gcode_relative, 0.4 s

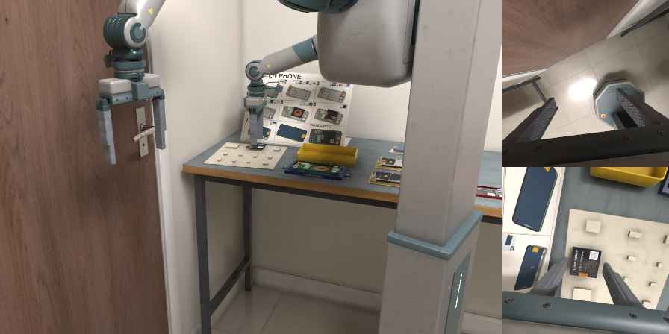R 684 -394 44, 0 0 -100, -40 92 0, 74. L 464 318 218, 0 0 -100, 0 -100 0, 128. Base. Camera -365 922 534, 60 -73 -34, -77 -63 0

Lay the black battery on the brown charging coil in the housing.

T1 G91 G1 X2.0 Y0.5 Z-18.3
